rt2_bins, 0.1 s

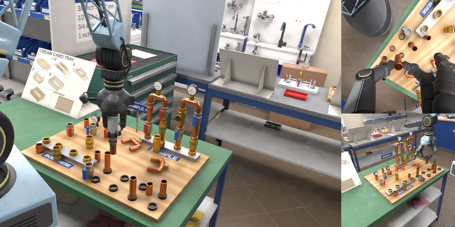R 491 166 208, 0 -1 -100, 59 81 0, 15, tips 0 -19 175, 30 100 175, 0 18 177, -30 100 175. Base. Camera -1 -558 718, 65 63 -42, 72 -69 9

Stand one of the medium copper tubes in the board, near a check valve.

0 124 150 124 128 128 128 255 128 128 128 128 128 128 128 128 128 128 128 128 128 128 128
